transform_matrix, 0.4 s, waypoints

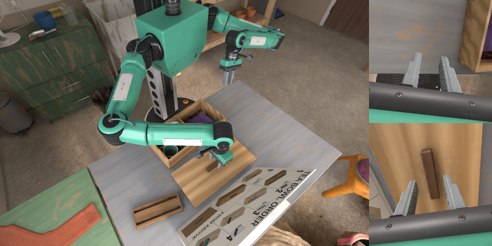R 613 -332 57, 0 1 -100, -98 18 0, 40. L 402 25 143, 17 -29 -94, -21 -94 25, 28. Base. Camera 772 -667 800, -43 42 -80, 73 69 -3
right matrix: -0.185 -0.983 -0.002 0.613 -0.983 0.185 0.006 -0.332 -0.006 0.003 -1.000 0.057; gripper: 0.040
left matrix: 0.962 -0.209 0.175 0.402 -0.152 -0.944 -0.292 0.025 0.226 0.255 -0.940 0.143; gripper: 0.028
base: 0.000 0.000 0.000

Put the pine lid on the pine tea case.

right matrix: -0.185 -0.983 -0.002 0.614 -0.983 0.185 0.006 -0.332 -0.006 0.003 -1.000 0.027
left matrix: 0.962 -0.209 0.173 0.402 -0.153 -0.944 -0.293 0.025 0.224 0.255 -0.940 0.143
